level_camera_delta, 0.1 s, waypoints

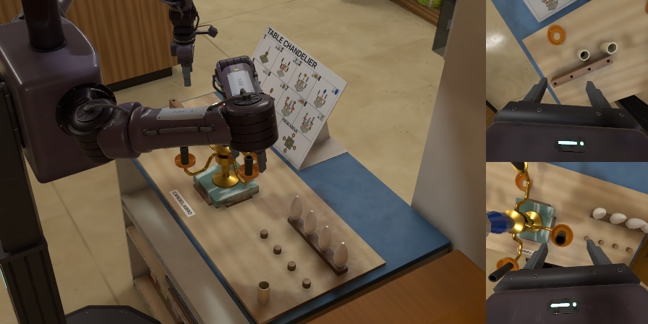R 25 1011 1271, 13 98 15, 77 -1 -64, 78. L -162 1047 1746, 4 100 0, 2 -1 -100, 78. Base. Camera 2022, 1 62 78, 100 -1 0

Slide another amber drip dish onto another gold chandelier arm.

R505482477501500499500 L521522510501500495500 B500500500
